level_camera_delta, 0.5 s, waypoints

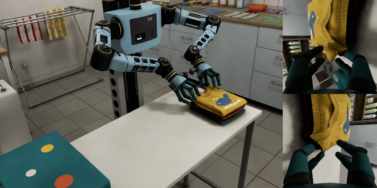R 207 618 1094, 64 60 -48, 40 -80 -45, 33, tips 18 -25 130, 19 24 131, -19 22 131, -19 -22 131. L 332 618 1205, 41 59 -69, -40 80 45, 32, tips 19 25 131, 19 -24 131, -19 -22 131, -19 23 131. Base. Camera 688, -3 47 88, 100 6 0

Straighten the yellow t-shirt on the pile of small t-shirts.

R480495525500500500498t500501501i500500500m500501500r500499500 L480495520500500500499t500500500i500500500m500499500r500500500 B499500500
